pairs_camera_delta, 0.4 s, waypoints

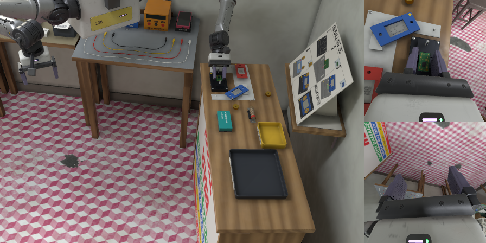R -497 -159 1479, -1 72 70, -94 24 -26, 94. L 170 -207 1932, 0 99 -11, -100 -1 -6, 32. Base. Camera 1262, 5 -70 -71

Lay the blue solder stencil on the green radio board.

L: position x=+2 y=-16 z=-18 rotation rx=+0.1 ry=+0.3 rz=+0.4 | base forward=+0 left=+0 turn_left=+0.0
